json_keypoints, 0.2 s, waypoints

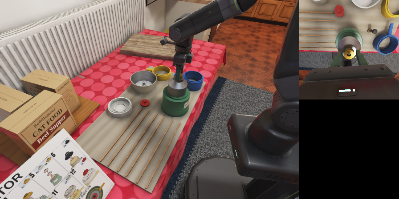R 422 -226 232, 0 0 -100, -23 -97 0, 44. Base. Camera 458 432 687, 11 -71 -69, -99 -15 0
{"arm": {"points": [422.5, -226.0, 351.6, 429.6, -194.7, 231.6, 414.6, -257.3, 231.6]}, "base": [0.0, 0.0, 0.000]}

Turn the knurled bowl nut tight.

{"arm": {"points": [422.4, -226.5, 351.3, 414.7, -195.3, 231.3, 429.2, -257.9, 231.3]}, "base": [-0.1, 0.2, 0.000]}
